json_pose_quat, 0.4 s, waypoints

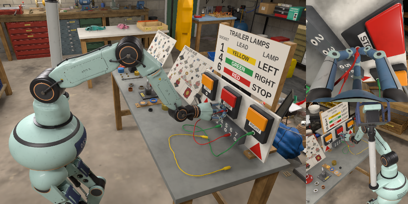R 760 99 958, 92 35 -18, 39 -78 49, 6, tips 0 -11 146, 10 6 145, -9 6 146. Base. Camera 430 -835 1545, -2 87 -50, 100 2 1
{"arm": {"position": [0.760, 0.099, 0.958], "rotation": [0.050, 0.695, 0.327, 0.638], "gripper": 0.006, "thumb": [0.000, -0.011, 0.146], "index": [0.010, 0.006, 0.145], "middle": [-0.009, 0.006, 0.146]}, "base": [0.000, 0.000, 0.000]}

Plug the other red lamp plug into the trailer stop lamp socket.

{"arm": {"position": [0.758, 0.098, 0.958], "rotation": [0.050, 0.695, 0.327, 0.639], "gripper": 0.000, "thumb": [0.000, -0.012, 0.146], "index": [0.009, 0.006, 0.145], "middle": [-0.008, 0.006, 0.146]}}
